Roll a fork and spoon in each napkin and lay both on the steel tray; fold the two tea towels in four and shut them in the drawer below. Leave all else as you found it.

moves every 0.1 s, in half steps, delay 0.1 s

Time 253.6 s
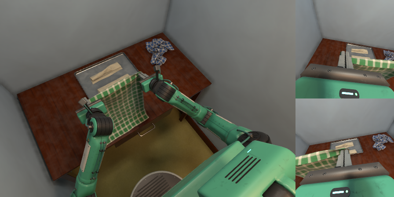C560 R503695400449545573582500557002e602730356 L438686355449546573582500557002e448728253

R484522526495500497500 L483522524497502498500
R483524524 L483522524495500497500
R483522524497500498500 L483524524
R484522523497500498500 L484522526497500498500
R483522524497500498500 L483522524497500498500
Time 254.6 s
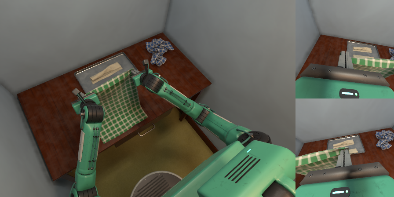C560 R493708414452553570582500557002e597728357 L429700369451553569582500557002e449727257

R484524523497500498500 L484526523497500498500
R485524524497500498500 L484524523497500498500
R485526524495500497500 L484524523497500498500
R485526521 L484526523497502498500
R485526521497500498500 L484526523495502497500
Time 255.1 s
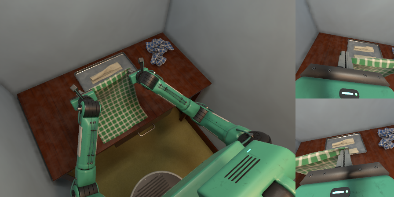C560 R489715421453557567582500557002e593727358 L424707376453557568582500557002e450726260

R485526521497500498500 L485526521495500497500
R485526521495500497500 L485526521497500498500
R485526521495500497500 L485528521497500498500
R485528521497500498500 L485528521497500498500
R485528521497500498500e484488508 L487526522495500497500e497486518
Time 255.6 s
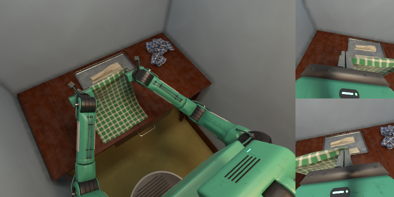C560 R484723427455561565582500557002e589726359 L419715382455561565582500557002e451724263

R485526521497500498500 L488528521
R485526521495500497500 L485526521496500499500
R485530518495500497500 L488528521494500498500
R486528520497500498500 L486528520495500497500
R489528519497500498500 L486530520497500498500
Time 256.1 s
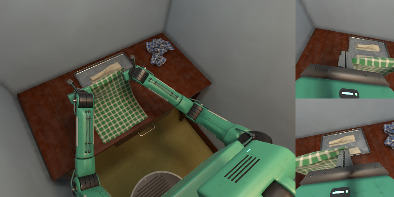C560 R480731433456565563582500557002e585723360 L415722388456564563582501557002e451722268

R490522515497500498500 L490522515497500498500
R493514510 L493512510
R498504503 L498504503
R501500498500500500500
L502498497
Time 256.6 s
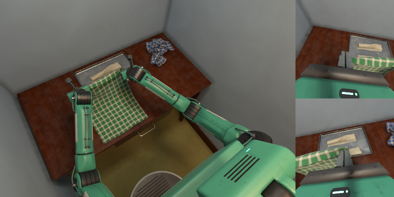C560 R477736437457566561582500557002e581722360 L412728392457567561582500557002e452720271

hold
hold
hold
hold
hold
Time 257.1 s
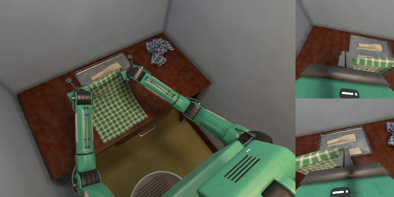C560 R477737437457567561582500557002e581722360 L412728392457567561582500557002e452720271

hold
hold
hold
R500496503 L498498503
R497496508502500501500 L494498508502500501500
R491496513503500502500 L490496515503500502500
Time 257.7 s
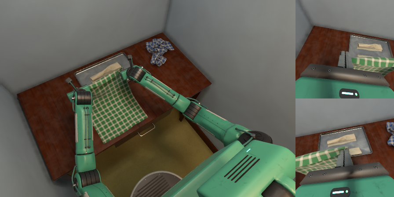C560 R477736437457566561582500557002e581721361 L412728393457567561582500557002e452720271

R490496515505500503500 L486496520505500503500
R488496516505500503500 L485496521505500503500
R488496516505500503500 L487496522505502503500
R488494516505502503500 L487496522505502503500
R488494516505502503500 L488498521505500503500
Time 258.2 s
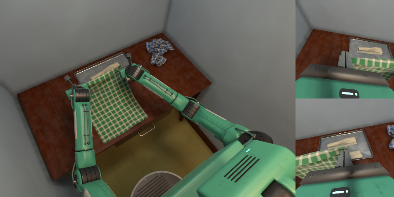C560 R474736442456563564582500557002e579719361 L408728398456563563582500557002e452717274

R490494517505500503500 L488496521505500503500
R490496517505500503500 L487496522505500503500
R490496517505500503500 L485496521505500503500
R488496516 L486498520506500502500
R491494513503500502500 L490498515
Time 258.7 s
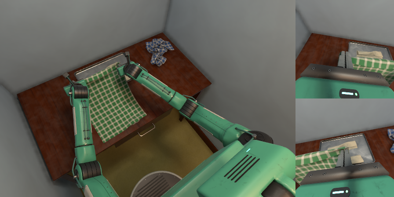C560 R471736447454559567582500557002e574716362 L404728405454559566582500557002e453713279

R494496508 L493498510503500502500
hold
R501496498502500501500 L500496500
R502496497
hold
